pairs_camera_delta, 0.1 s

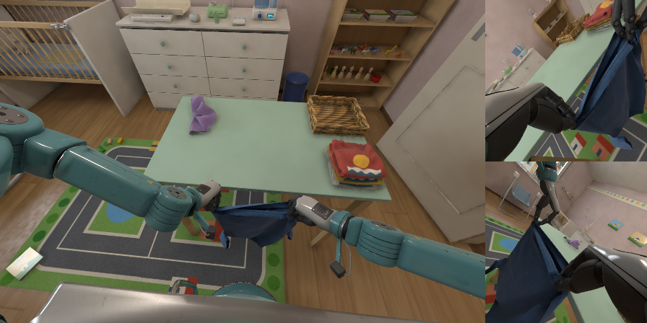R 149 156 551, -23 37 90, -60 -78 17, 0, tips 15 39 126, 21 52 126, 4 54 127. L -90 136 567, 0 61 79, -36 74 -57, 0, tips 15 -40 125, 22 -53 126, 5 -50 126. Base. Camera 1378, 0 -61 -79

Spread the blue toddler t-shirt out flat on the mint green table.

R: position x=+2 y=+0 z=+1 rotation rx=+0.0 ry=+0.5 rz=+0.4 thumb thumb_x=+2 thumb_y=+25 thumb_z=-10 index index_x=-1 index_y=-16 index_z=-6 middle middle_x=+1 middle_y=-10 middle_z=-5 | L: position x=-2 y=+1 z=+1 rotation rx=-0.1 ry=-0.4 rz=+0.2 thumb thumb_x=+2 thumb_y=-21 thumb_z=-8 index index_x=-2 index_y=+13 index_z=-6 middle middle_x=+0 middle_y=+7 middle_z=-4 | base forward=+0 left=+0 turn_left=+0.0
